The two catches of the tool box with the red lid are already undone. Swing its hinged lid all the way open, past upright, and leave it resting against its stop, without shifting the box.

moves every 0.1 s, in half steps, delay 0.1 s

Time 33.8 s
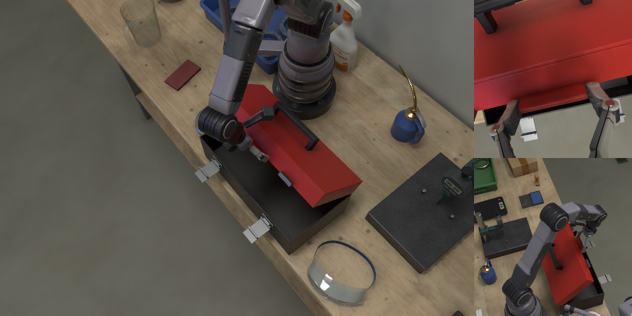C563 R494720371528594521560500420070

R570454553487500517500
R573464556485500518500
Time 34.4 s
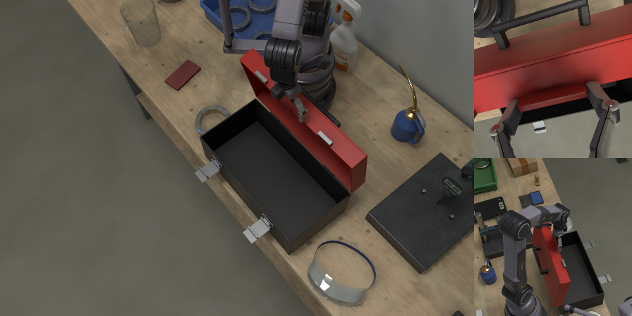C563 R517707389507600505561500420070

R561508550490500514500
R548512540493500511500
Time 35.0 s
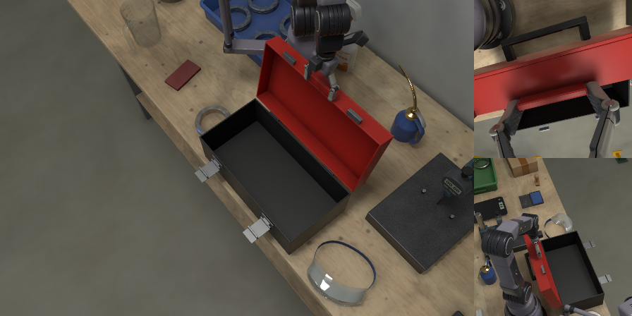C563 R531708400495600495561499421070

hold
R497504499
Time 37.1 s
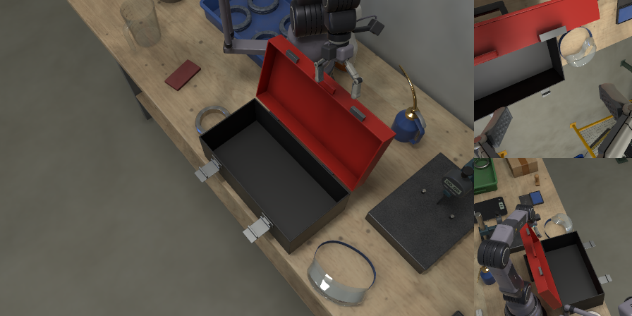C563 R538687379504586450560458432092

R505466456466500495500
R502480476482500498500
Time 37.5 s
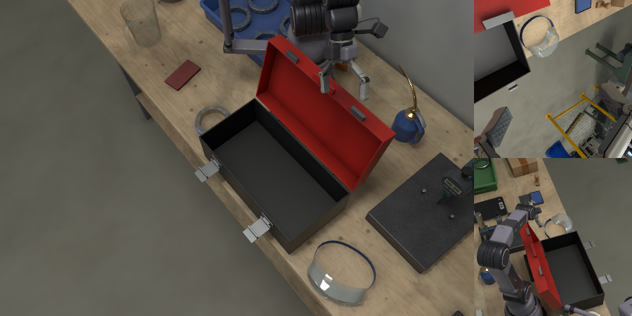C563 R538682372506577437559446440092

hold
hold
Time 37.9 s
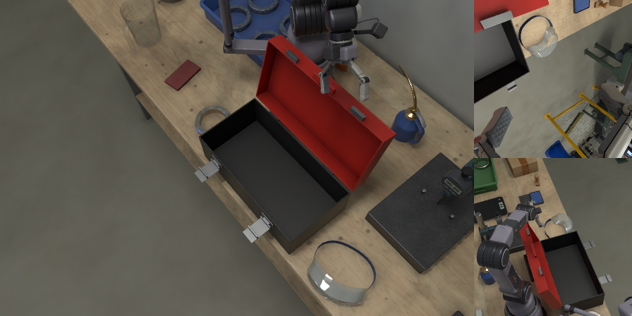C563 R538682372506577437559446440092

hold
hold
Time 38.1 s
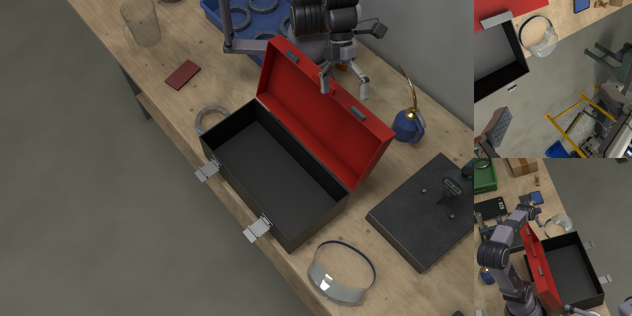C563 R538682372506577437559446440092

hold
hold
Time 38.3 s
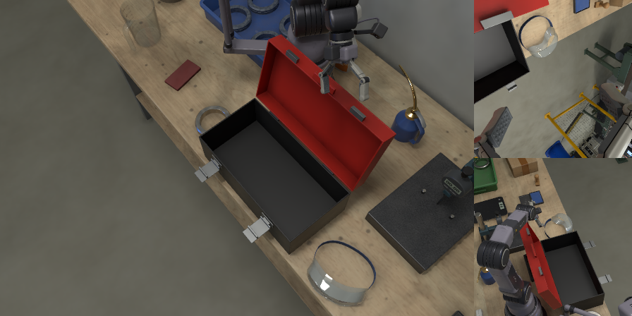C563 R538682372506577437559446440092

done
